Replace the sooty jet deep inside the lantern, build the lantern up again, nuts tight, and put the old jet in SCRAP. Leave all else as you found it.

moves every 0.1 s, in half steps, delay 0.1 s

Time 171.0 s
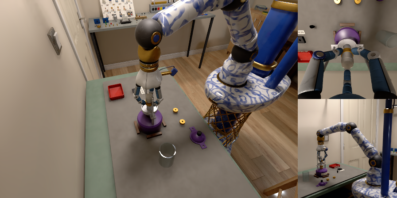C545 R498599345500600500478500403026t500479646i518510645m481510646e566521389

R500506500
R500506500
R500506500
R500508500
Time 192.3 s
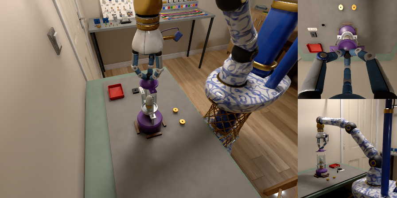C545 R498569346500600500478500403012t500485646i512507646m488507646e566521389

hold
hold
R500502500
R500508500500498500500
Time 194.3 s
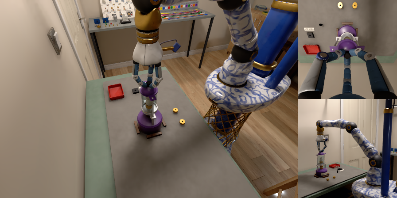C545 R498577345500600500478500402012t500485646i512507646m488507646e566520389

R501506502
R500506500
R500506500
R500506500
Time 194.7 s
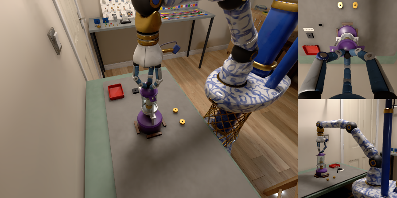C545 R498579345500600500478500402012t500485646i512507646m488507646e567520390

R500504500
R500504500
hold
hold
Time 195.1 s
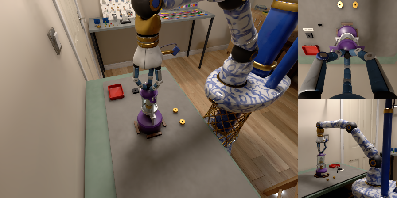C545 R498580345500600500478500402012t500486646i512507646m488507646e567520390

hold
R500500500t500508496i489494494m511495494
Rt500500501i499500500m501500500
Rt500499500i501500500m499500500
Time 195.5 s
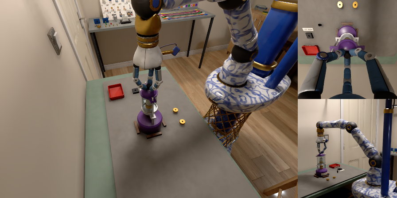C545 R498580345500600500478500402014t500484647i513507647m487507646e567520390

Rt500499500i501501500m499501500
Rt500498499i501501499m499501499
Rt500497499i502501499m498501499
Ri503501500m497501500
Rt500499500i503502500m497501500
Rt500499501m498501501
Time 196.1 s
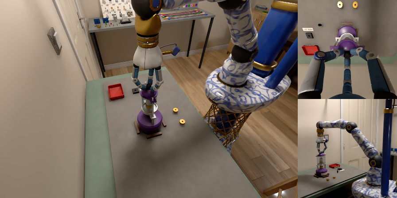C545 R498580345500600500478500402021t500481645i516509646m484509646e567520390

Rt500499501m498501501
Ri501501501
Rt500499500m499501500
hold
R500492500t500494500i505503500m495503500
R500476500t500494500m495503500
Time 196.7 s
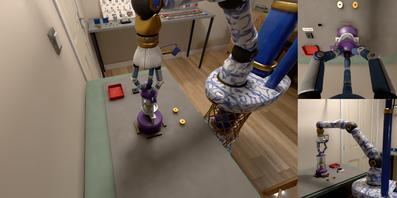C545 R498579345500600500478500402028t500478646i519511647m481511647e567520390

R504466503
R508466502500498500500t500498500
R523474508500496500500m499501500
R544484517500494500500
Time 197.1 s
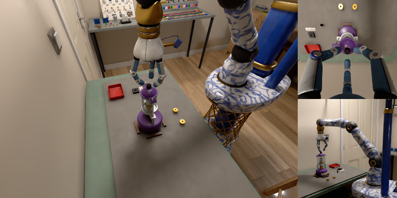C545 R500573346500600500480500402037t500473646i523513647m477513647e568518390

R566498530500494500500
R581516540502492499500
R581538544502490499500
R572558545500490500500
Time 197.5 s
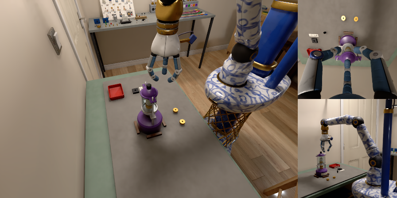C545 R515576354500600500486500401037t500473646i523513647m477513647e584507399

R562574541500490500500
R550586537501490497500
R539594529501490497500
R529598523502490499500
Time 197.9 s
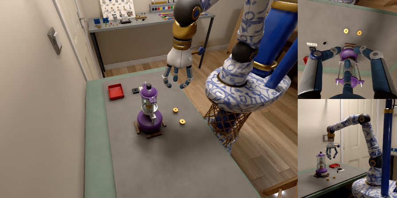C545 R526594362500600500493500400037t500473646i523513647m477513647e591503404

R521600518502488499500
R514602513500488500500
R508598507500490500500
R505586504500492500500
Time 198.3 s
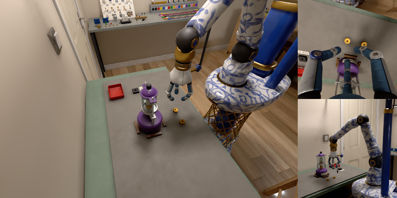C545 R530616365500600500501500400037t500473646i523513647m477513647e586506401

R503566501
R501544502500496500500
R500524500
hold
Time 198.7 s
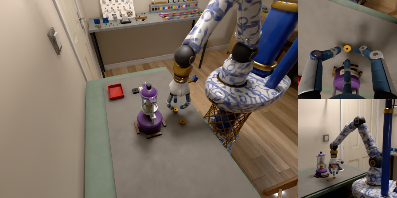C545 R530626365501600500504500400037t500473646i523513647m477513647e580509399

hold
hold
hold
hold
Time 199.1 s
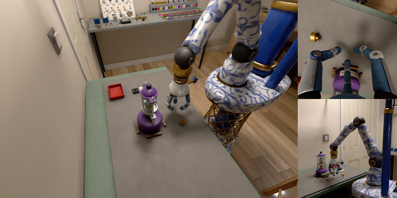C545 R530627365500600500504500400037t500473646i523513647m477513647e580509399

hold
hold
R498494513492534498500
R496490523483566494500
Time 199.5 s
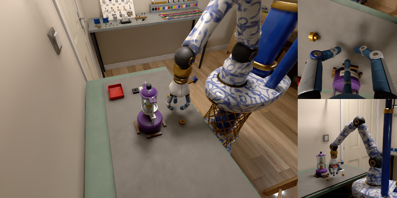C545 R530626366501600498495498400037t500473646i523513647m477513647e581508400

R496488530479580491500
R495488528479582486500
R495490528481582483500
R495490528482582480500
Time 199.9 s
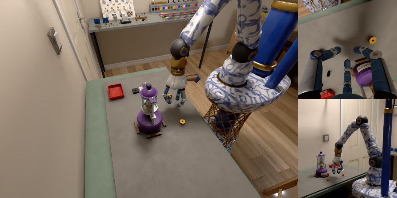C545 R529624371504598482439488422037t500473646i523513647m477513647e582507405

R495490528482580476500
R496490530483578473500
R495492528484576470500
R497492527484576467500
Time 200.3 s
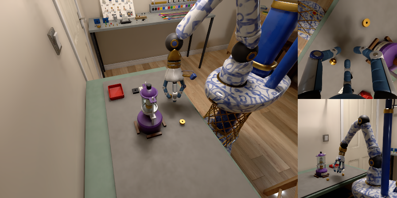C545 R528622377508594467404498471037t500473646i523513647m477513647e582506410

R496494530485576465500
R496496530484574463500
R496498530484572459500
R496498530487570455500
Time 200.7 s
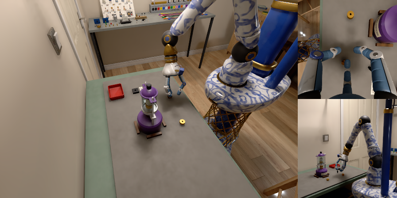C545 R527620382511587452406525524037t500473646i523513647m477513647e578508413

R496502530487568452500
R495506528488568449500
R496512525489566447500
R497518520489562447500
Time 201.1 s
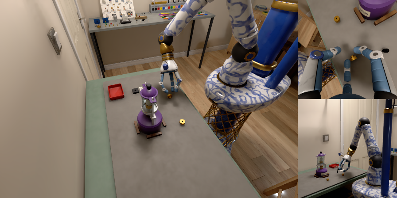C545 R526621388514578439445558560037t500473646i523513647m477514647e571512416

R499520514491554450500
R498518508493542458500
R499510503496524477500
R500504500
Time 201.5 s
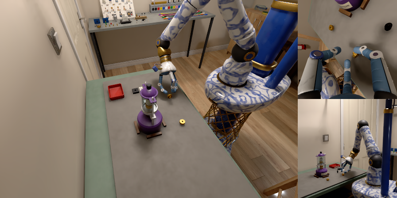C545 R526624390516570430484571568037t500473646i523513647m477514647e565516418

hold
hold
Rt500508501i505503500m495503500
Rt500509500
Rt500517493i504502500
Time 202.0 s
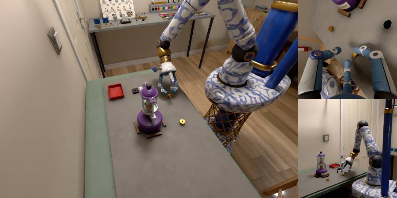C545 R526625390515570430484571569038t500477647i525515647m475515647e565516418

Rt500518490
Rt500518489
Rt500516488
Rt500514488
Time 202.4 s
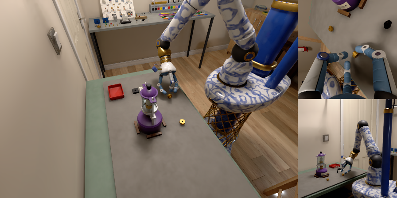C545 R526625390515570431484571569028t500499636i528516647m472516647e565516418

Rt500512489
Rt500510491
Rt500510487
Rt500510489
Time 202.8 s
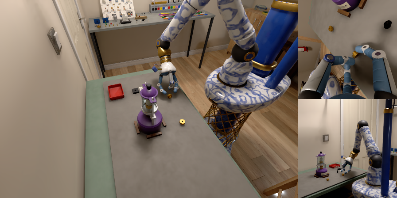C545 R526625390515570431484571569037t500515622i528516647m472516647e565516418

Rt500510489
Rt500504494
Rt500504494
Rt500502495
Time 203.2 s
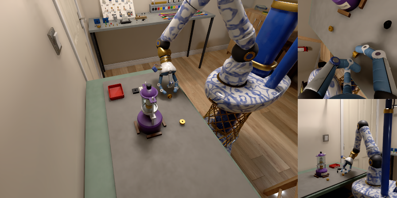C545 R526625390515570431484571569043t500525610i528516647m472516647e565516418

Rt500502495
hold
Rt500501497
Rt500500497
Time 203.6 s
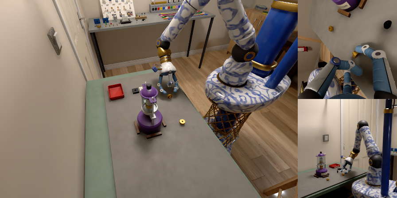C545 R526625390515570431484571569045t500527603i528516647m472516647e565516418

Rt500500497
Rt500500497
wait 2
Rt500501500
Rt500501501
R500502500t500501502
R500510500
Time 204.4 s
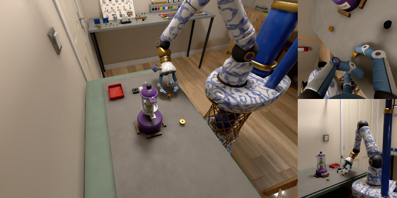C545 R526625390515570431484571569046t500528601i528516647m472516647e565516418

R502518499
R502524499t500500501
R502526499
R500522500
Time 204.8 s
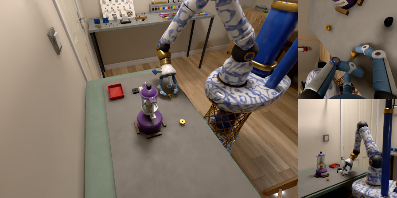C545 R526630389515570430484571568046t500528603i528516647m472516647e562519419

R500514500
R500506500
hold
hold
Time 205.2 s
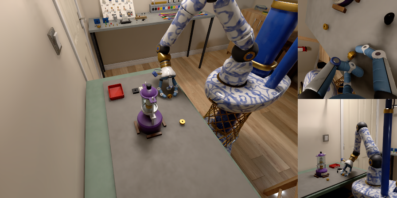C545 R526632389515570430484571568046t500529603i528516647m472516647e560520419

hold
R500500500
R500502500
R500504500
R500504500t500500499
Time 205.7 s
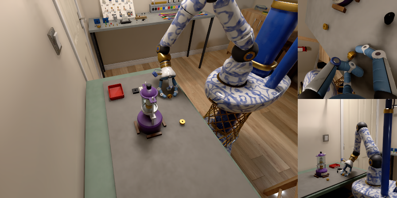C545 R526632389515570431484571568046t500529603i528516647m472516647e560520419

R500504500
hold
R500500500t500500501
Rm501501501
hold
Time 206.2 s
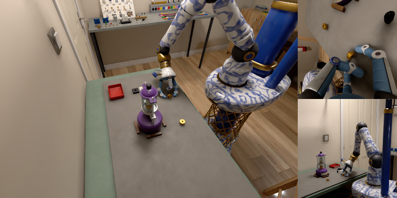C545 R526632389515570431484571569045t500528602i528516647m472516646e560520419

hold
Rt500500499m501502500
hold
Rm501503500
R499500498m500503499
R499498498t500500501
Rm500503499
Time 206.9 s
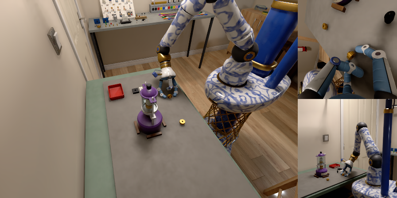C545 R526632389515570431484571569045t500528602i528516647m472517646e560520419

Rt500499500
Rt500500499m499499501
Rm499496501
Rt500500501i497498500m498496501
Rt500500501i497498501m502497501
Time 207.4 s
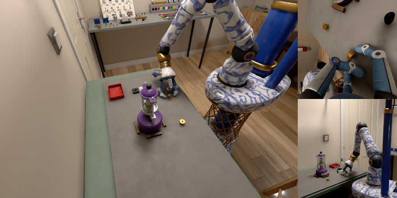C545 R526632389515570431484571569045t500528602i527515647m471515647e560520419

Ri493496498m507497498
Ri493496498m508498498
Rt500500499i493496498m507497498
Ri494497498m506497499
